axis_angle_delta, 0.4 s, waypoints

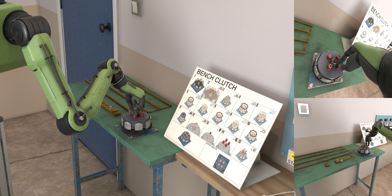R 422 -332 99, 0 0 -100, 69 -72 0, 0, tips 7 39 124, 21 54 125, 6 45 70, -10 42 62. Base. Camera -763 -1398 844, 70 59 -40, 65 -76 1

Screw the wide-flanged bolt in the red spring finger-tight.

position: -0.1 0.1 -0.2; rotation: 0.09 0.10 -0.99 1.0; gripper: 0.2; thumb: 0.0 -0.5 0.0; index: 0.1 0.6 0.0; middle: 0.0 0.0 0.0; ring: 0.0 0.0 0.1
base: 0.0 0.0 0.0
